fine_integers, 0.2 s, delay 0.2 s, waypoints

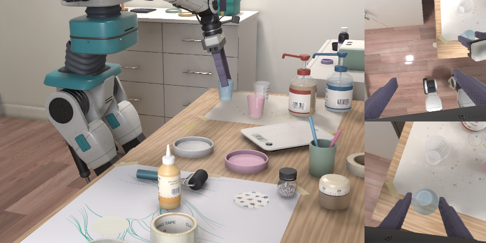R 517 -60 817, 26 3 -97, 10 -99 0, 62. L 439 138 1029, 0 0 -100, 0 -100 0, 128. Camera 950 -1863 1297, -30 90 -32, 95 31 -2
51736,-6019,81721,-30987,-1567,-4084,6157,43906,13809,102868,31411,14,13,12800

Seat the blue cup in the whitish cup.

51777,-6019,81275,-31011,-1482,-4091,5757,43898,13803,102863,31411,12,10,12800
